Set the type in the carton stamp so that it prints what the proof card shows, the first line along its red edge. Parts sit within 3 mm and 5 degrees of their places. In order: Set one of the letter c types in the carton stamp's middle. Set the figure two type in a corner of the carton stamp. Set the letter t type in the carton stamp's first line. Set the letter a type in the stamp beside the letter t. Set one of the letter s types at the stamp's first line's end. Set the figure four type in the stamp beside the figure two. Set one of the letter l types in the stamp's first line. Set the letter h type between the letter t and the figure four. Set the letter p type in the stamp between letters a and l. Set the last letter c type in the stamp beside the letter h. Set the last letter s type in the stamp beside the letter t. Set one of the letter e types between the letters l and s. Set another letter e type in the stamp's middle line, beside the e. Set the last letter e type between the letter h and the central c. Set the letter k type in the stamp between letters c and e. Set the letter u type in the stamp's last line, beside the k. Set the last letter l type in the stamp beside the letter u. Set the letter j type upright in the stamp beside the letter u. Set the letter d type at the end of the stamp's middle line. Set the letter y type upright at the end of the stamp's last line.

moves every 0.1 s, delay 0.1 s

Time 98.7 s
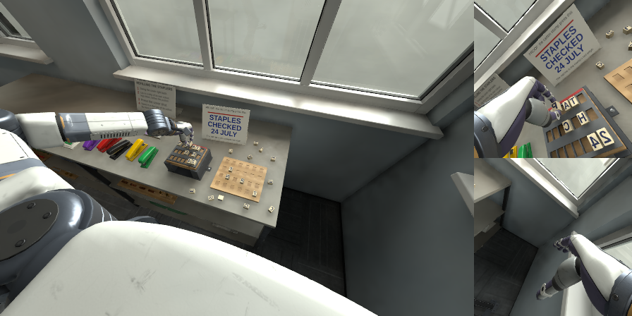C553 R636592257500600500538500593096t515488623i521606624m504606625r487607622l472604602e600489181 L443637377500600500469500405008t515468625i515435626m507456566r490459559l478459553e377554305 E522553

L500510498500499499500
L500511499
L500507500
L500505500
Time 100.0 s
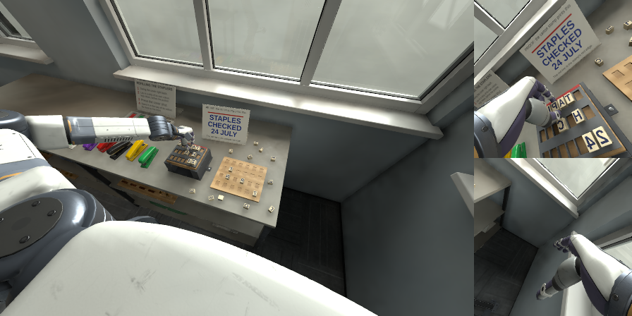C553 R636592257500600500538500593096t515488623i521606624m504606625r487607622l472604602e600489181 L443643377501600500469500405008t515468625i515435626m507456566r490459559l478459553e378556306 E522553

L500499500t500502500i500498500
Lt500504500i500496500
Lt500504500i500496499
Lt500504500i500498500m500500502r500500501l500501501
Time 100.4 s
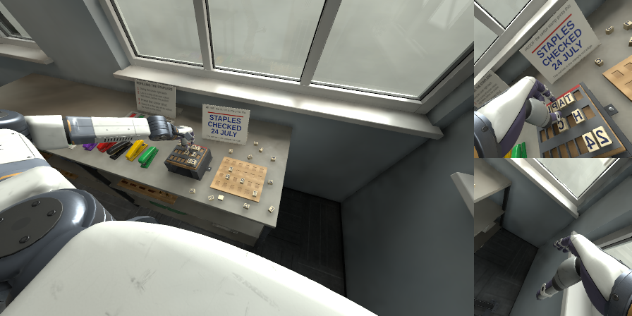C553 R636592256500600500538500593096t515488623i521606624m504606625r487607622l472604602e600489181 L443642377501600500469500405012t515471625i515432626m507456566r490459559l478459553e378556306 E522553

Lt500504500r500500502
Lt500504500m500500502l500500502
L500500500t500504500
L500500501
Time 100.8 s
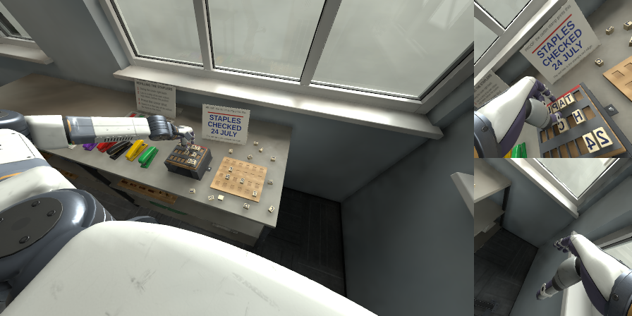C553 R636592256500600500538500593096t515488623i521606624m504606625r487607622l472604602e600489181 L443642377501600500469500405014t515473624i515431626m507456568r490459561l478460555e378556306 E522553

L500495501t500505501
L500486501
L508477502t500502500e499494500
L522472504500499500500t500498500i500501500m500500502r500500502l500501501e505492509
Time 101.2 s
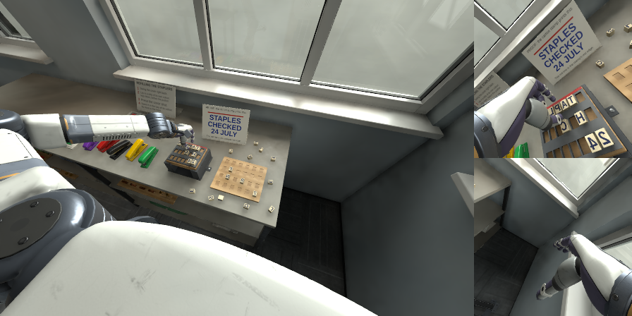C553 R636592256500600500538500593096t515488623i521606624m504606625r487607622l472604602e600489180 L443639377501600500470500405019t515477625i515431626m507456568r490459561l478460555e378555305 E522553

L538481507500498500500m500501503l500500502
L550499511500498501500t500498500m500501503r500501503
L555517512500497501500m499500502r500500502l501500502
L556525512m499500502r500500502
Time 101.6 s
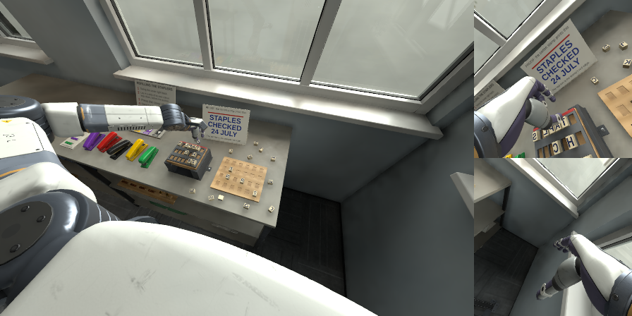C553 R636592257500600500538500593096t515488623i521606624m504606625r487607622l472604602e600489181 L459634381500600500472500404016t515475625i515432626m507458571r490460564l478460557e384554314 E522553

L554528511500497500500m500500502r500500502
L551528510500497500500m500499502l500501501
L545528509e545517526
L538525507501499500500m500499501
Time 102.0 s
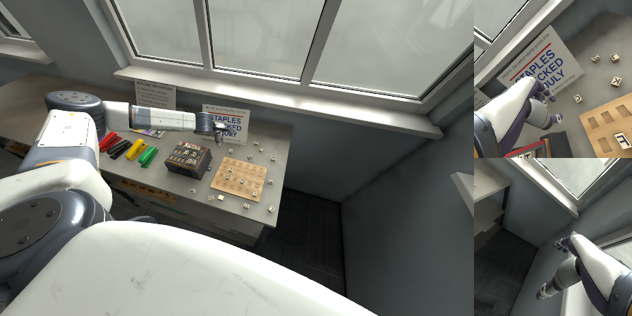C553 R636592256500600500538500593096t515488623i521606624m504606625r487607622l472604602e600489181 L481645385500600499476499403016t515475625i515432626m506457573r490460566l479461559e403561329 E522553

L527522506501499500500
L513519502
L504512501
L500506500
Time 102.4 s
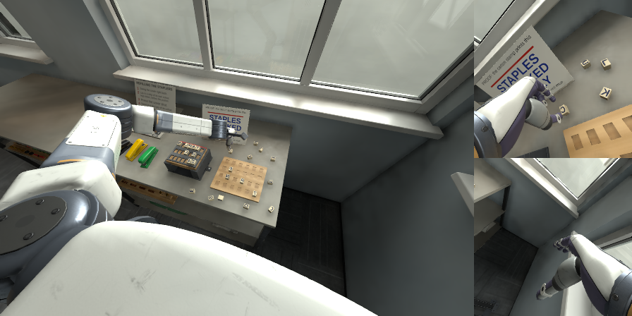C553 R636592256500600500538500593096t515488623i521606624m504606625r487607622l472604602e600489181 L490654387500600500477500403016t515475625i515432626m506456574r490460566l478461559e415567335 E522553

hold
hold
hold
L500510500
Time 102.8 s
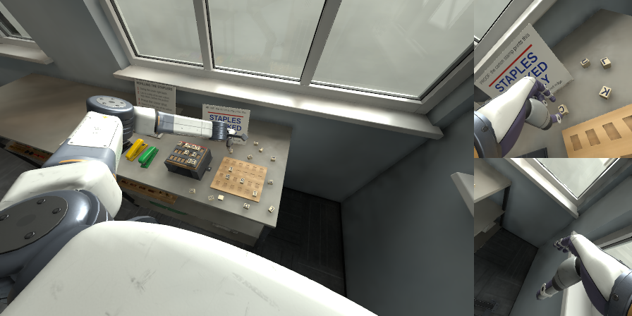C553 R636592256500600500538500593096t515488623i521606624m504606625r487607622l472604602e600489181 L490655387500600500477500403016t515475625i515432626m506456574r490460566l478461559e416568335 E522553

L500519500
L501522499
L501515500
L500509499
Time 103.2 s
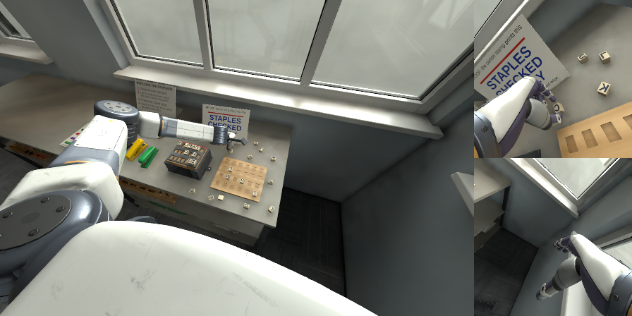C553 R636592256500600500538500593096t515488623i521606624m504606625r487607622l472604602e600489181 L491662387500600500477500403016t515475625i515432626m506456574r490460566l478461559e418571335 E522553

hold
hold
hold
Lt500494500i500506500
hold
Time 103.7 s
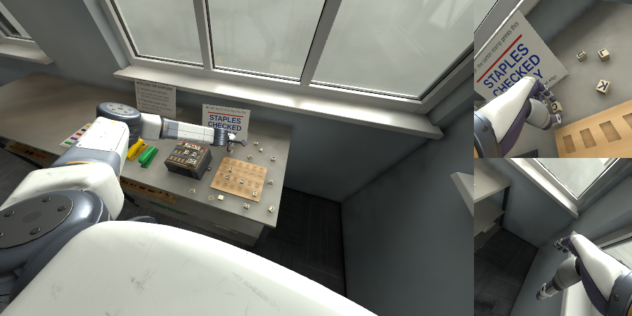C553 R636592257500600500538500593096t515488623i521606624m504606625r487607622l472604602e600489181 L491663387500600500477500403016t515475625i515432626m506456574r490460566l478461559e418573335 E522553

Lt500494500i500507500
Lt500499499i500503499
Lt500495498i501507498m500500499r500500499
Lt500493498i501507498m500500497r500500497l501499498
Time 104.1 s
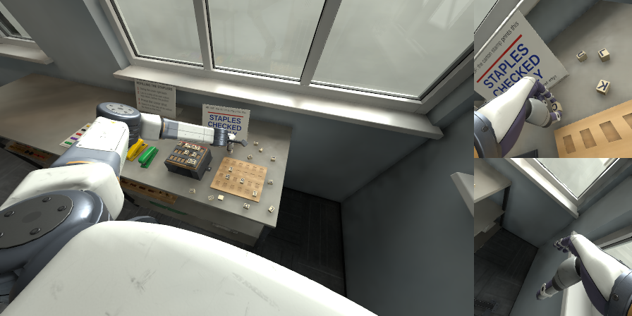C553 R636592256500600500538500593096t515488623i521606624m504606625r487607622l472604602e600489181 L491663387500600500477500403009t515471625i515436626m506456574r490460566l478461559e418573335 E522553

L500498500
L499490500m500500497r500500497l501500497e497491501
L495479497m500500497r500500497l500500498e490485500
L483469490500501500500m500500497r500500497l500500498e476481494
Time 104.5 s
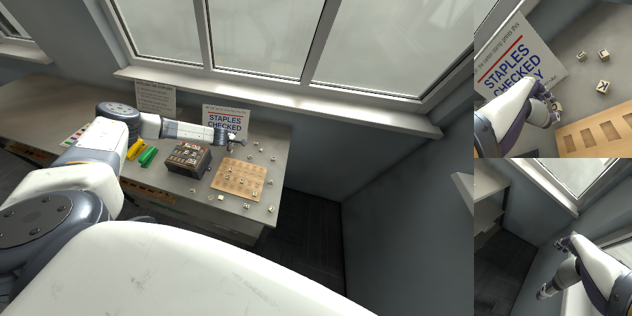C553 R636592256500600500538500593096t515488623i521606624m504606625r487607622l472604602e600489181 L491662387500600500477500403009t515470624i515437626m507456571r490460563l479460557e418572335 E522553

L470465481500502500500e460477485
L459464474500503500500m500500497r500499498l500499498
L454467470500504500500
L451471469499504500500
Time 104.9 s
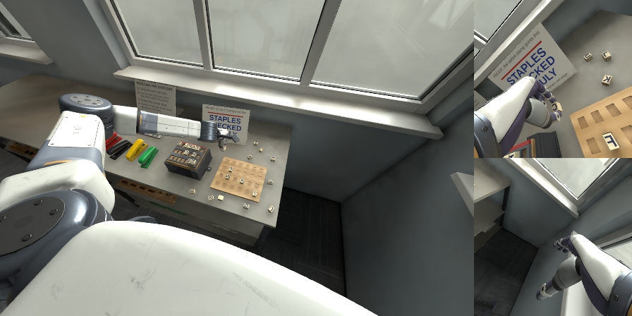C553 R636593256500600500538500593096t515488623i521606624m504606625r487607622l472604602e600489181 L480648380500600501474501403009t515470624i515437626m507456568r490460560l479460554e403563329 E522553

L452474469499503500500
L457479472499503500500
L464485476
L476495484500502500500
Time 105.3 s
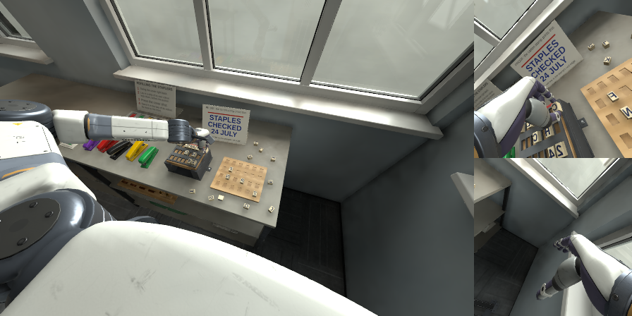C553 R636593256500600500538500593096t515488623i521606624m504606625r487607622l472604602e600489181 L463638369500600500471500404009t515470624i515437626m507456566r490459559l479459553e383556312 E522553

L487503492
L495505497
L498503500
hold
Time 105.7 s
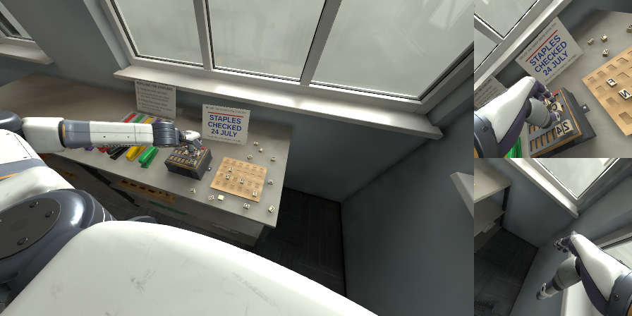C553 R636593256500600500538500593096t515488623i521606624m504606625r487607622l472604602e600489181 L454637363500600500468501405009t515470624i515437626m507456566r490459559l479459553e378555305 E522553

hold
L500505499500499500500
L501510500500498500500
L501510500
